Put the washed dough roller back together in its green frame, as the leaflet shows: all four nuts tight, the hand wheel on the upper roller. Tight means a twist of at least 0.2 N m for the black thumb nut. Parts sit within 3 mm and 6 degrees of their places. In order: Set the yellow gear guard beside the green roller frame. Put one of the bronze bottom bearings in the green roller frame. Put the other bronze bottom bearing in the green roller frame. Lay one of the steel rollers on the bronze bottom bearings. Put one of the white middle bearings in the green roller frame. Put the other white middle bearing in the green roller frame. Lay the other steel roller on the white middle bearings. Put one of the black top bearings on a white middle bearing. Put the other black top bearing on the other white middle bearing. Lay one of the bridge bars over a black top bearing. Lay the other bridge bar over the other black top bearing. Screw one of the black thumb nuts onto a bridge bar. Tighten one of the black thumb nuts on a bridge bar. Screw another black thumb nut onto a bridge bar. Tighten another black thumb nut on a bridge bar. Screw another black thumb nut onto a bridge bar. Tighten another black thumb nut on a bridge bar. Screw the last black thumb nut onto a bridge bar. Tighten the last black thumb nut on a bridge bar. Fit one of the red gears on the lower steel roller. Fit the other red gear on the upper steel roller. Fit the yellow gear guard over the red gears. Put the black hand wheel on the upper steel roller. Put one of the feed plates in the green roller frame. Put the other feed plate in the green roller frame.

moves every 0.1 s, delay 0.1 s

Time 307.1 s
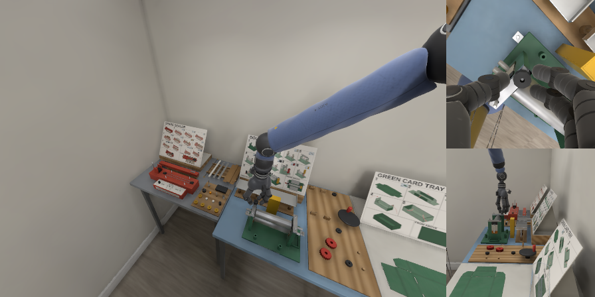C534 R543662370500600500596500527028t500474676i515525677m485524678e605499323

hold
hold
hold
Rt500505500i500497500m500496500e508509501
R498498500e511512501
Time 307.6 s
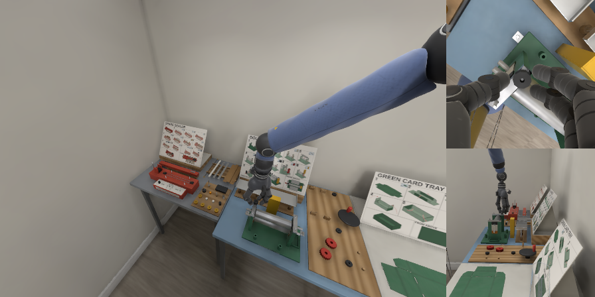C534 R543663370500600500596500527028t500474676i515525677m485524678e605499323

Rt500505500i500497500e507508501
R499498500500502500500t500505500i500497500m500496500
R499499500500512500500t500499500i500497501e512514501
R499499500500524500500t500499500i500497501m500496501
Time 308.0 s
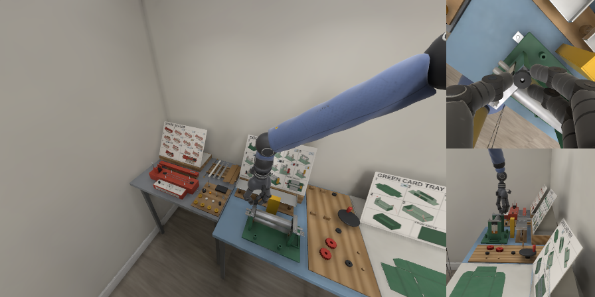C534 R542662370500600500597500523018t500479677i515521677m485519678e610504323

R499499500500536500500i500496501m500496501
R499499501500545499500i500495500m500495500
R498499501500548499500i500494500m500494500
R498499501500549500500t500505498i500497498m500496498
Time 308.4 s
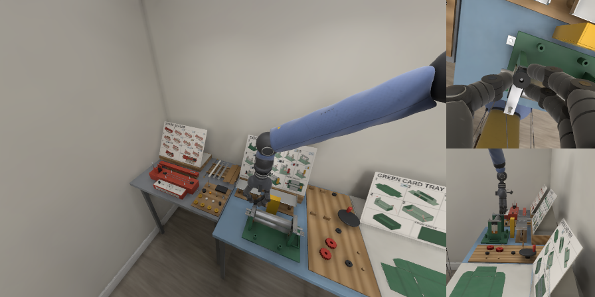C534 R543663371500600500597500476016t500478677i515517679m485516679e615510323

R498499500500549500500t500511496i500494497m500493496e513519500
R499499501500549500500t500515495i500491496m500489495
R499499501499549499500t500514495
R500498500499550499500i500491496e510517500
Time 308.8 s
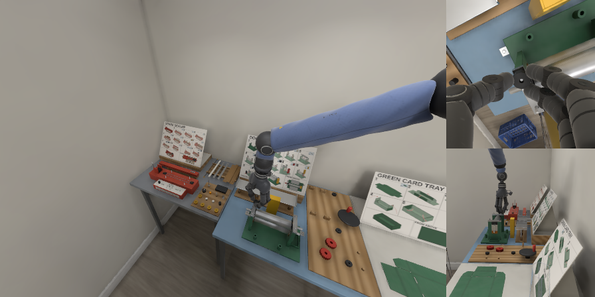C534 R543663371500600500556500417013t500480676i515516678m485515678e621517323

R500499500500549500500m500488495
R500499499500549500500
R500498499500549499500e510517499
R500499499500550499500
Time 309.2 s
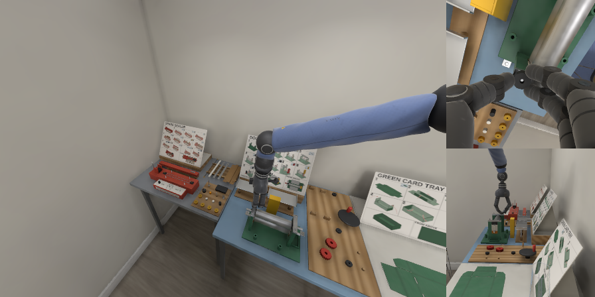C534 R543663371500600500485500401012t500480676i515515677m485515678e626525323

R500498499500548499500e507512499
R500498499500545500500e503504499
R500499499500544500500
R500498498499546500500e506513499
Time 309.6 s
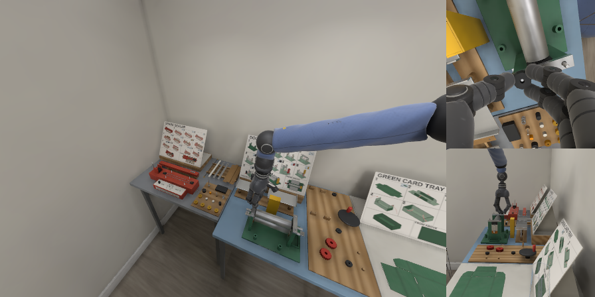C534 R543663371500600500423500436012t500481676i515516677m485516678e628530322

R500498498499548500500
R499498498500549499500
R499498498500549499500e504515500
R499498498500550500500
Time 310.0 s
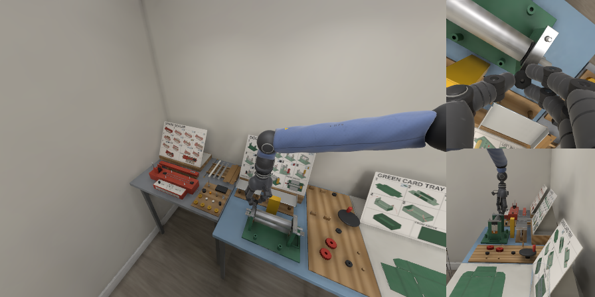C534 R544663370500600500400500501012t500481676i515516677m485516678e631536322

R499498498499550500500e505515499
R498498498499549500500
R498498498500549499500e503514500
R498498498500550499500
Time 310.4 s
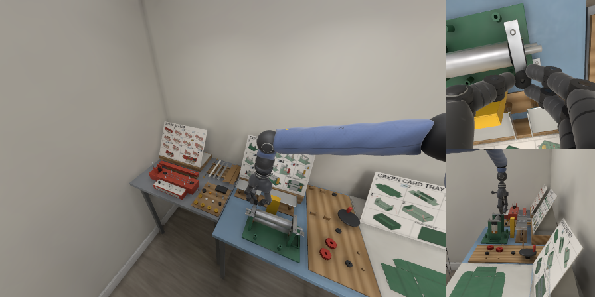C534 R543663370500600500427500568012t500481676i515516677m485516678e633543322

R498498499500550500500e503513499
R498498499500545500500e500503500
R498498499500535500500e496486501
R498498499500523500500e493480502
